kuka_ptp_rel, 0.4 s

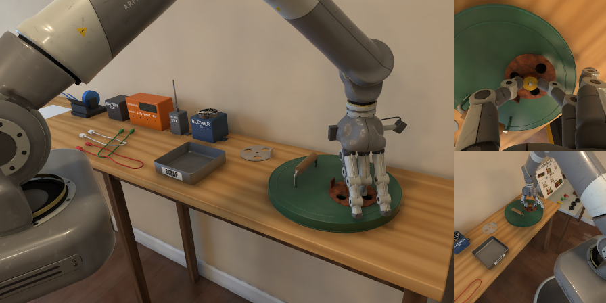R joints -9 52 -15 82 0 56 92, 702 -4 932, 0 -1 -100, -46 -89 0, 25, tips 0 -25 175, 30 105 172, 0 23 177, -30 108 170. Torso joints 850. Camera 146 -482 1379, 39 81 -44, 88 -47 -8

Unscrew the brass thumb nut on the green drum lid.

PTP_REL {A1 8.17, A2 -0.97, A3 12.61, A4 0.21, A5 -13.04, A6 -1.34, A7 -41.75}
GRIP(10.1)
SET_ring({ring_x 0.0, ring_y -2.8, ring_z 0.8})
